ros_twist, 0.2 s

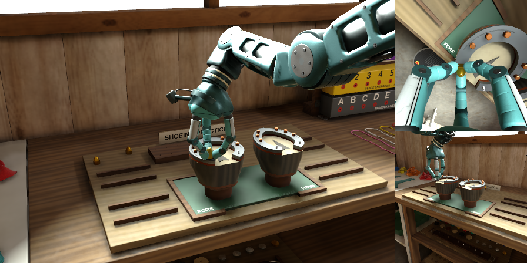R 614 48 1030, -1 0 -100, 19 -98 -1, 11, tips 0 -14 151, 12 7 151, -11 6 150. Base. Camera -93 467 1417, 81 -44 -38, -48 -88 0

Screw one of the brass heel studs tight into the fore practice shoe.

twist: {linear: {x: 0.000, y: 0.001, z: 0.000}, angular: {x: -0.01, y: 0.00, z: -1.63}}
gripper: {position: 0.000}
thumb: {thumb_x: 0.000, thumb_y: 0.000, thumb_z: 0.000}
index: {index_x: 0.000, index_y: 0.000, index_z: 0.000}
middle: {middle_x: 0.000, middle_y: 0.000, middle_z: 0.000}
cmd_vel: {linear: {x: 0.000, y: 0.000}, angular: {z: 0.00}}
